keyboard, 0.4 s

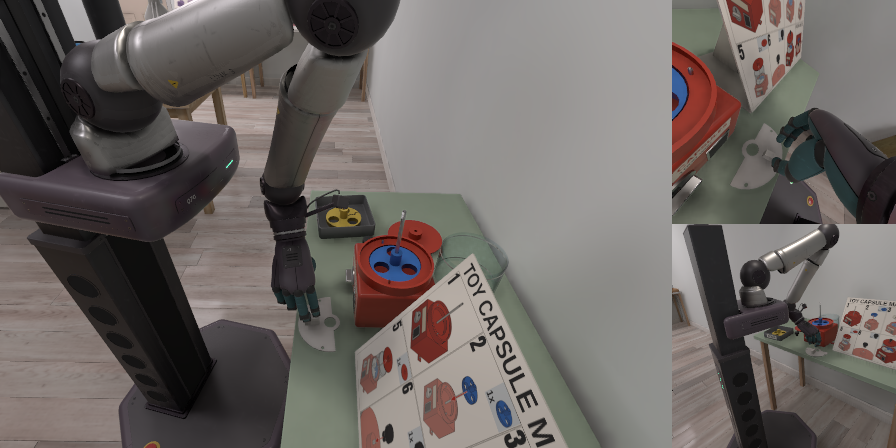R -35 508 399, 14 99 1, 9 0 -100, 23, tips 15 28 124, 23 66 125, 6 66 125, -10 40 66, -21 39 59. Base. Camera 1293, 2 61 79, 100 -3 0

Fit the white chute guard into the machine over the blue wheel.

> d1 f15
